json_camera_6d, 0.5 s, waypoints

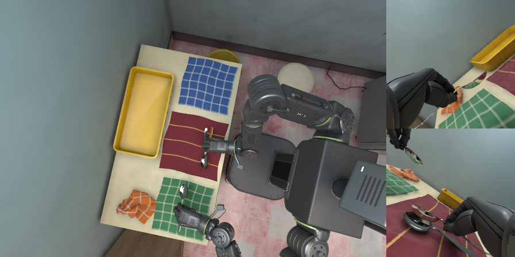R 56 95 951, -50 15 85, -86 -22 -47, 0, tips 12 33 105, 17 41 105, 3 43 105, -10 43 102, -23 40 92. L -51 308 853, -43 -12 89, 85 27 45, 0, tips 13 -35 104, 18 -44 105, 3 -43 105, -10 -38 102, -23 -40 92. Base. Camera 995, 0 -8 -100
{"right": {"position": [0.056, 0.095, 0.951], "rotation": [-0.115, 0.965, -0.234, -0.856, -0.216, -0.469], "gripper": 0.000, "thumb": [0.012, 0.033, 0.105], "index": [0.017, 0.041, 0.105], "middle": [0.003, 0.043, 0.105], "ring": [-0.010, 0.043, 0.102], "little": [-0.023, 0.040, 0.092]}, "left": {"position": [-0.051, 0.308, 0.853], "rotation": [0.293, -0.956, 0.013, 0.854, 0.268, 0.446], "gripper": 0.000, "thumb": [0.013, -0.035, 0.104], "index": [0.018, -0.044, 0.105], "middle": [0.003, -0.043, 0.105], "ring": [-0.010, -0.038, 0.102], "little": [-0.023, -0.040, 0.092]}, "base": [0.000, 0.000, 0.000]}

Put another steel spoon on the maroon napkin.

{"right": {"position": [0.058, 0.097, 0.958], "rotation": [-0.110, 0.971, -0.214, -0.867, -0.199, -0.457], "gripper": 0.000, "thumb": [0.012, 0.037, 0.103], "index": [0.018, 0.039, 0.105], "middle": [0.003, 0.043, 0.105], "ring": [-0.010, 0.042, 0.102], "little": [-0.023, 0.039, 0.092]}, "left": {"position": [-0.050, 0.308, 0.852], "rotation": [0.294, -0.956, 0.012, 0.854, 0.268, 0.446], "gripper": 0.000, "thumb": [0.013, -0.039, 0.103], "index": [0.017, -0.041, 0.105], "middle": [0.003, -0.043, 0.104], "ring": [-0.010, -0.038, 0.102], "little": [-0.023, -0.040, 0.092]}, "base": [-0.001, 0.000, 0.000]}
